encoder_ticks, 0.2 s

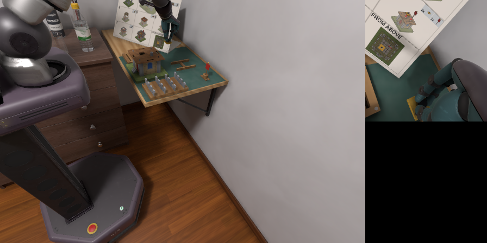R joints 4 45 27 89 -32 14 10, 639 192 915, 0 0 -100, 88 47 0, 3, tips 15 35 124, 24 52 126, 6 55 125, -10 42 58, -22 41 53. Torso joints 681. Base. Camera 68 -573 1293, 48 49 -73, 77 -63 9
2092,2566,2350,3060,1688,2211,2156,3,15,35,124,24,52,126,6,55,125,-10,42,58,-22,41,53,681,0,0,2048

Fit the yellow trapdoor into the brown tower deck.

2093,2455,2331,3218,1700,2152,2189,0,15,42,122,23,49,124,6,51,123,-11,43,57,-22,41,53,681,0,0,2048
